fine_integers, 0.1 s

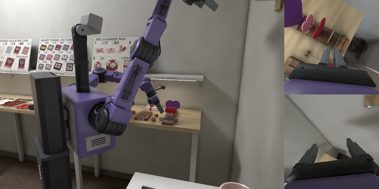R 547 -277 673, 89 -11 -44, -25 -93 -27, 94. L 592 80 78, 43 -27 -87, -54 -84 -1, 18. Base. Camera -241 -913 496, 55 80 -23, 83 -56 0
54699,-27714,67342,-25282,5514,-16051,9400,59188,8017,7758,27891,-8159,7525,1752,0,0,0

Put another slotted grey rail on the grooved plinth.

54699,-27697,67346,-25280,5510,-16050,9400,60417,5884,7442,26554,-10588,7131,1752,1,0,2
